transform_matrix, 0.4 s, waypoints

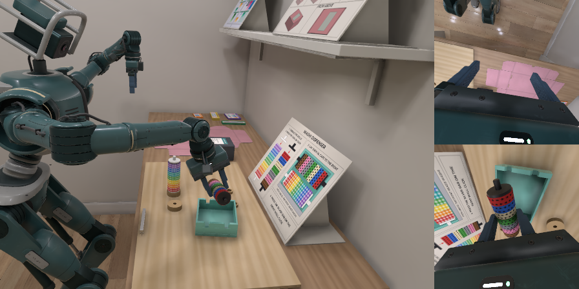R 577 -293 128, 37 14 -92, -91 -16 -39, 42. L 288 331 293, 0 0 -100, 0 100 0, 110. Base. Camera 414 -1104 581, 17 92 -36, 99 -16 7
right matrix: 0.204 -0.907 0.369 0.577 -0.977 -0.164 0.138 -0.293 -0.064 -0.388 -0.919 0.128; gripper: 0.042
left matrix: -1.000 0.000 0.002 0.288 0.000 1.000 0.002 0.331 -0.002 0.002 -1.000 0.293; gripper: 0.110
base: 0.000 0.000 0.000

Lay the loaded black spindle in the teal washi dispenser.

right matrix: -0.041 -0.891 0.452 0.599 -0.976 0.132 0.171 -0.304 -0.212 -0.434 -0.875 0.098; gripper: 0.033
